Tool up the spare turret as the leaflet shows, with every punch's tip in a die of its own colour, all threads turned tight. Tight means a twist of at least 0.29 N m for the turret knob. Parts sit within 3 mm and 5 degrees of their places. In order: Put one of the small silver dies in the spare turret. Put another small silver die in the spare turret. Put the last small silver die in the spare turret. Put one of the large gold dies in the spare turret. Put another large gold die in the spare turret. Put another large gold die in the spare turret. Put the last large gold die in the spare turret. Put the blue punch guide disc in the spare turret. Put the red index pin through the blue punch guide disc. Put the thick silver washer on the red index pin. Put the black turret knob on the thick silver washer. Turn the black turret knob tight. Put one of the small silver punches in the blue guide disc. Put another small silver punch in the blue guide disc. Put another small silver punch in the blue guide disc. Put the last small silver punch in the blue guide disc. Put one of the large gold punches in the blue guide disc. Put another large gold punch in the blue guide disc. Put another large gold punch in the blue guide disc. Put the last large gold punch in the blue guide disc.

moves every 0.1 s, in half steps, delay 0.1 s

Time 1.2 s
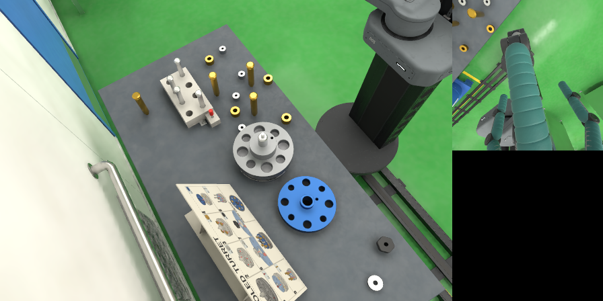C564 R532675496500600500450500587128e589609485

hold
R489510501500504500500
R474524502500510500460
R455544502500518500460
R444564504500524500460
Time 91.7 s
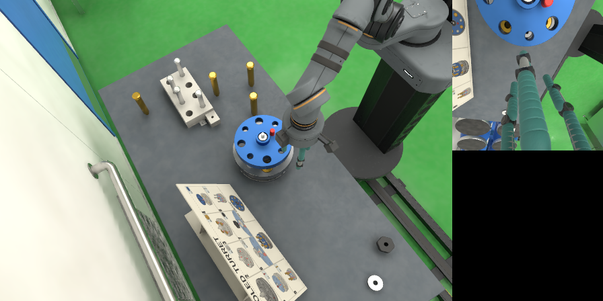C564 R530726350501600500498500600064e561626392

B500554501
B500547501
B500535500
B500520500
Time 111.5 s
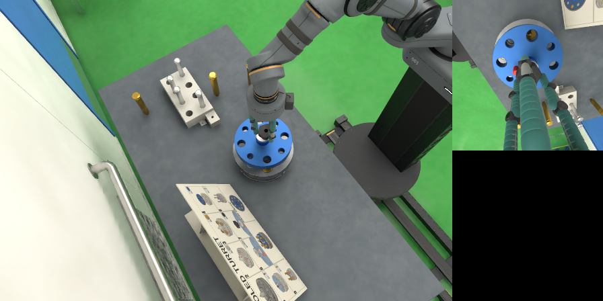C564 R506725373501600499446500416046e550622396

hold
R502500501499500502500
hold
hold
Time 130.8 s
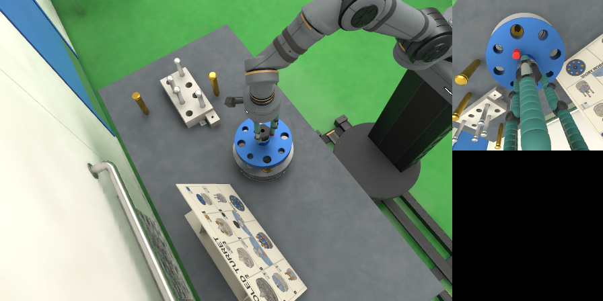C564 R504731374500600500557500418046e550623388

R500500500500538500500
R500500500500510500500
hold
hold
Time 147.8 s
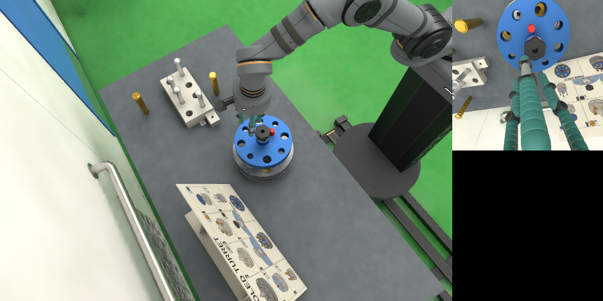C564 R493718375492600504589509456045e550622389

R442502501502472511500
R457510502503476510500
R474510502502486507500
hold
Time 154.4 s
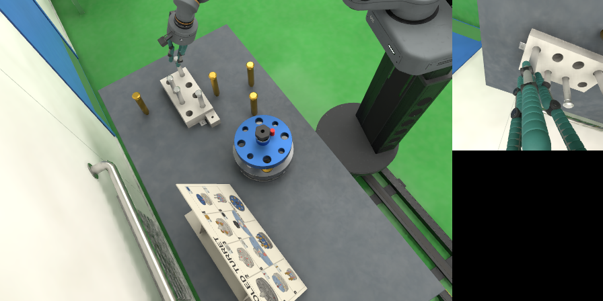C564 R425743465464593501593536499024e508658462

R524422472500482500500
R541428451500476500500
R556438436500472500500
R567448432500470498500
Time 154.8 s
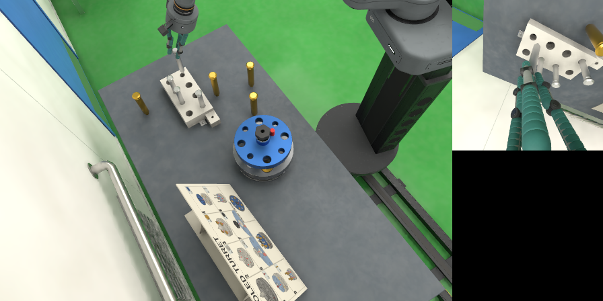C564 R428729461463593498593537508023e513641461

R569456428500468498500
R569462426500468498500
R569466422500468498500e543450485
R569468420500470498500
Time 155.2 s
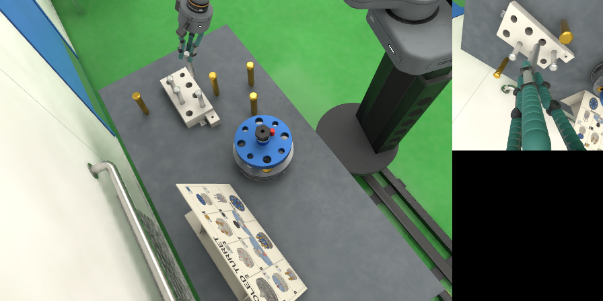C564 R444718444464593489587537532023e523624457

R571470423498470498500
R571470423498468498500
R569470422500468496500
R569470420500468498500
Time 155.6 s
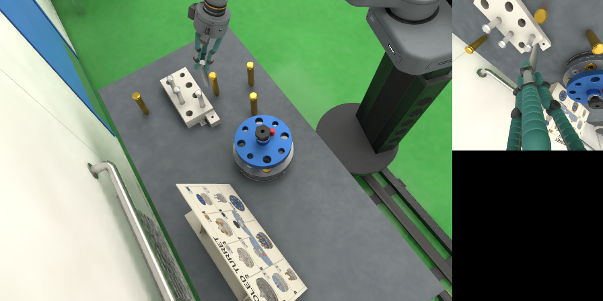C564 R459711428468593481578537550023e533614453

R570470418500468498500
R571470421500470498500
R571470423498470498500
R571470423498468498500
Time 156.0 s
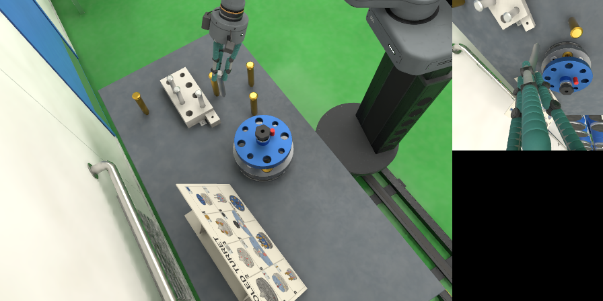C564 R474705411473593475564536567023e542608448

R571470423500468498500
R569470422500468500500
R569472420500470500500
R571474423500470498500
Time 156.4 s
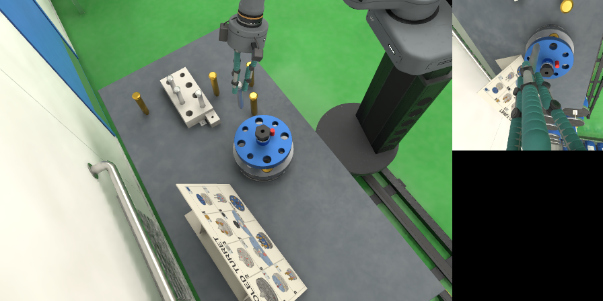C564 R490699394480593469547536580023e550604443

R571482423500468498500
R571490421498468500500
R571506423498470500500
R569524428500470500500
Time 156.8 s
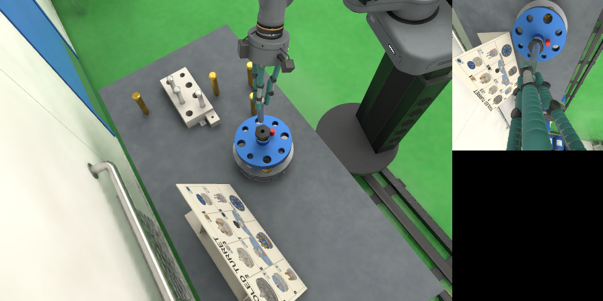C564 R503695380487593466530536588023e556602437

R556548442500472498500
R539566458498474500500
R521566479498478500500
R508552495500484500500
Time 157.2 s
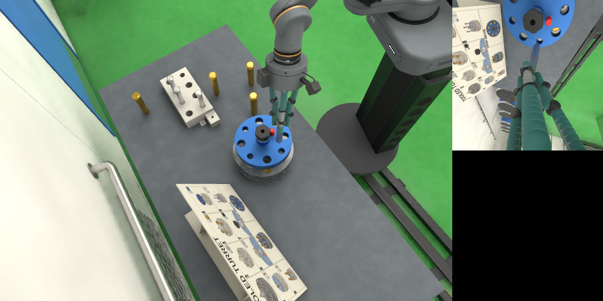C564 R518705364495593464508536593023e555605428

R502526500500490500500
hold
R500498502
hold
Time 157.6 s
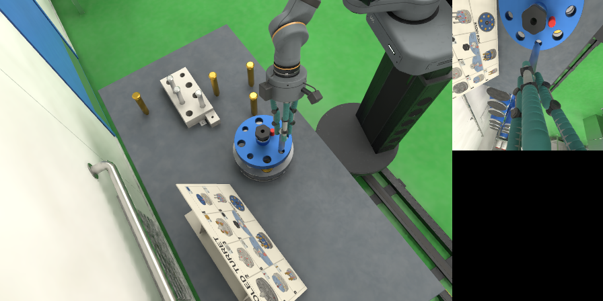C564 R519712363498593464500536593023e552608426

hold
R500502502
R500506500500500498500
R502512500
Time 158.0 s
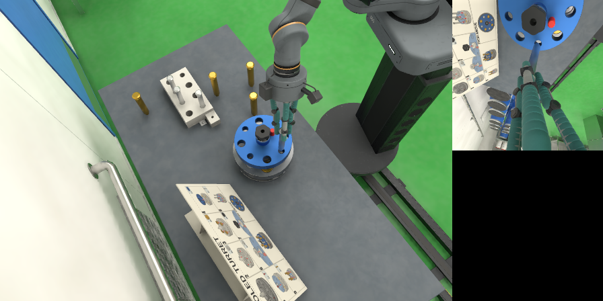C564 R519713364498593464500536593023e552609426

R500514500
R500518500
R500522502
R502528502
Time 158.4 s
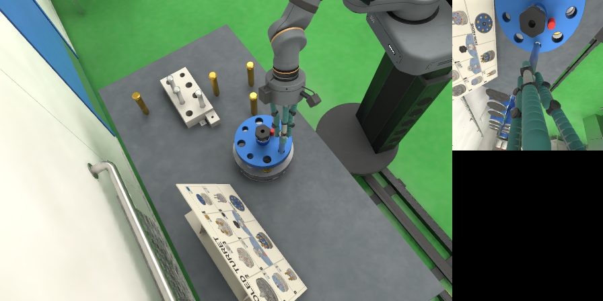C564 R519716363499593464500536593023e550610424

R502530500
R502534502
R500536502
R500536502
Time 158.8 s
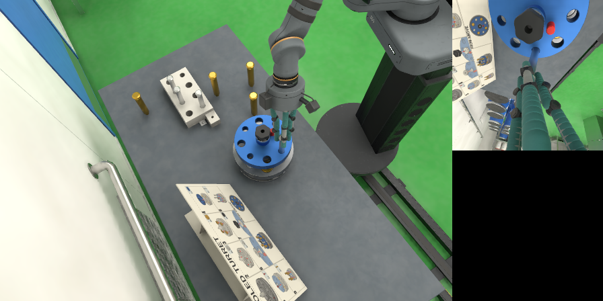C564 R519724363499593464500536593023e548613422

R500532502
R502528502
R500524502
R502520500
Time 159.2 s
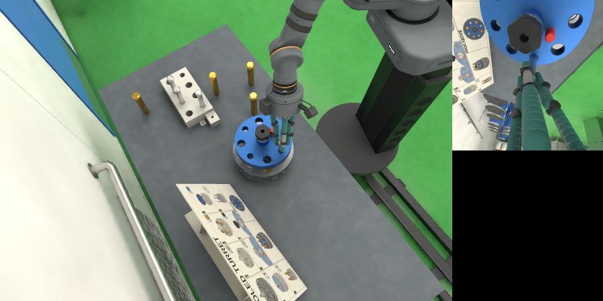C564 R519731363499593463500537593023e545618420

R500516500
hold
hold
R502504500502500500510
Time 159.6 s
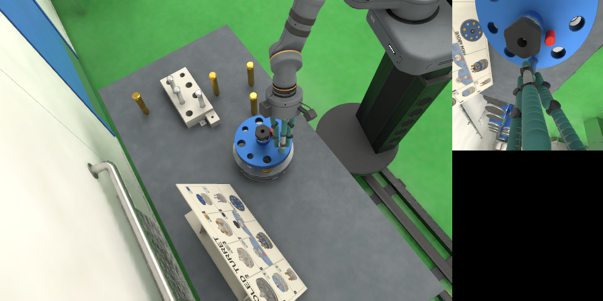C564 R519733363499593463500537593023e544620420

R502504500502500500508
hold
hold
R500496502
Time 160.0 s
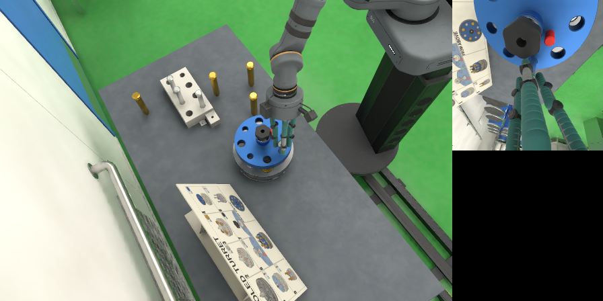C564 R519734363499593464500536593032e544620419

R499480508
R497460516
R489446521502494500500
R478446529506490500514
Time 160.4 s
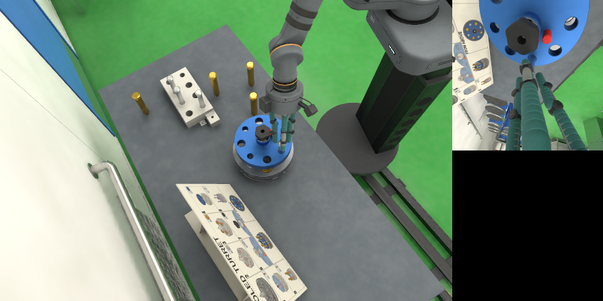C564 R519728366499593464500536593032e546617421

R455460543510486503500
R436476558512482503500
R424490565514478503500
R421502569514478503500
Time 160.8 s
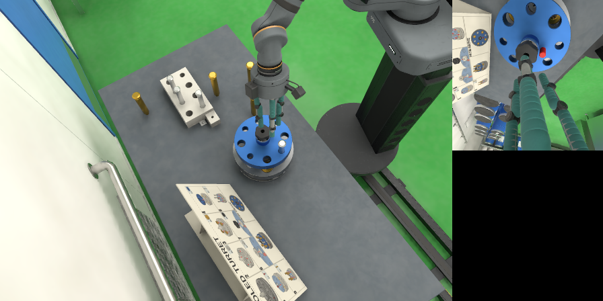C564 R508720376501596470488529595046e544613427

R423510567512480505500
R423512567512480505500
R423514569512480505500
R421516569512480507500
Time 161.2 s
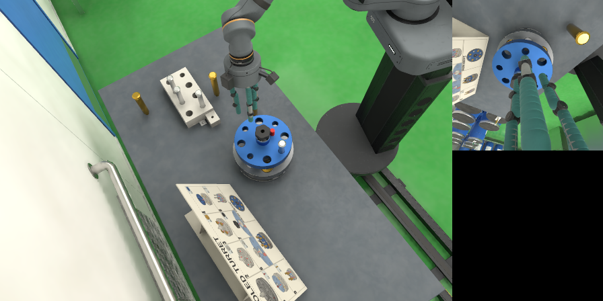C564 R491722390503598479472520594046e534619431

R421516567511480509500
R424516565511480509500
R424518565511480509500
R423520567511480509500
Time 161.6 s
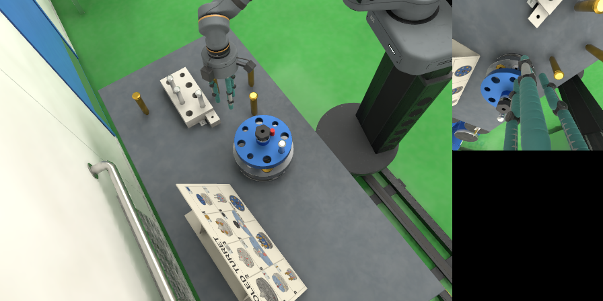C564 R477725403501599487459512590046e525627435

R424522565511480509500
R424524563509480509500
R430526559509482511500
R438530554507484511500
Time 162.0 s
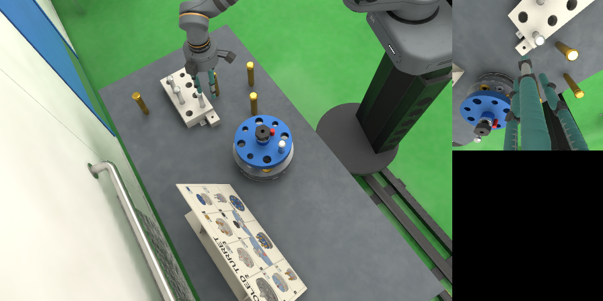C564 R458730419496600495444502583046e516639438

R453530537505486508500
R468528522504490506500
R486518507
R494506502
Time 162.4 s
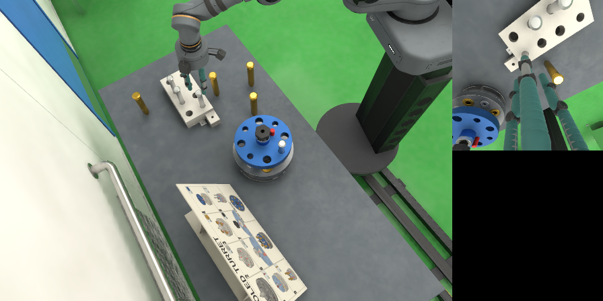C564 R449737426492600498436497577046e511650441

R500500500502500502500
R500500500
hold
hold
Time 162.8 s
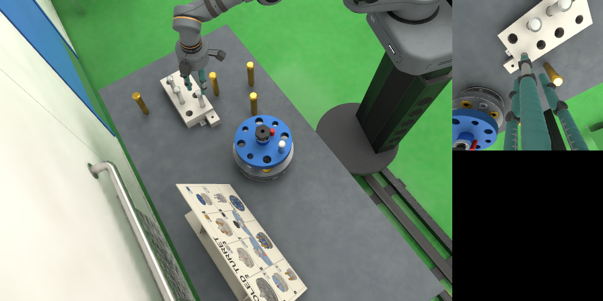C564 R449737426491600499436495577046e511650441

R498510498
R494524496
R494536496
R494540496500500500491
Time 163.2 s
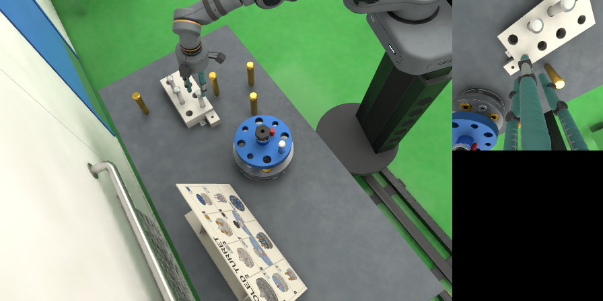C564 R449739426491600499436495577046e511652440

R496536498
R498528500
R498514500
R498504500
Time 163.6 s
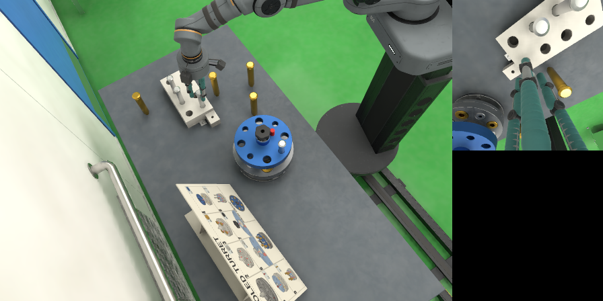C564 R448747426492600499436496577037e510659440

hold
R500500500500500500479
hold
hold
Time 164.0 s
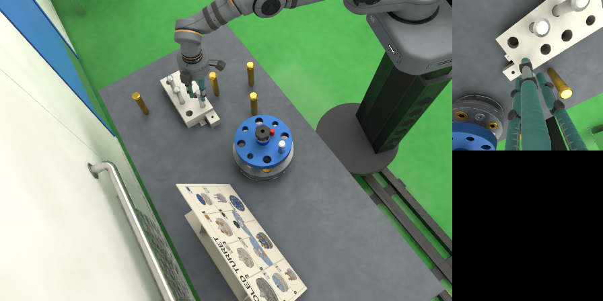C564 R448747426491600499436496577034e510659440

hold
hold
hold
hold
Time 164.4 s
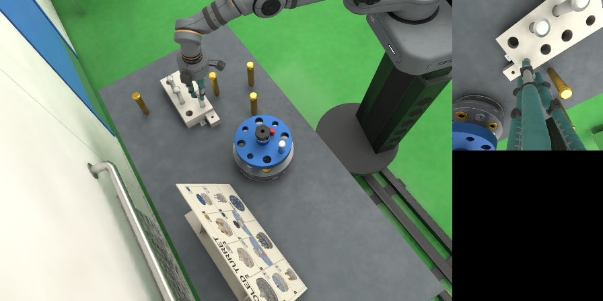C564 R448747426491600499436496577024e510659440

hold
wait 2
R500476500
R500452500
R502434496
